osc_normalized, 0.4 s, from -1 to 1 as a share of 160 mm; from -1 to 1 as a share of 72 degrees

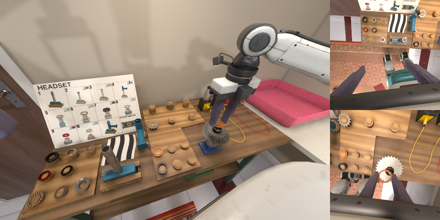R 315 -353 177, 0 1 -100, -19 -98 -1, 43. L 304 153 385, 0 0 -100, 0 -100 0, 128. Base. Camera 146 -39 474, 68 -35 -64, -46 -89 0

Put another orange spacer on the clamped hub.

[0.004, -0.088, -0.151, 0.000, 0.000, 0.000, 0.46, 0.000, 0.000, 0.000, 0.000, 0.000, 0.000, -1.00, 0.000, 0.000, 0.000]
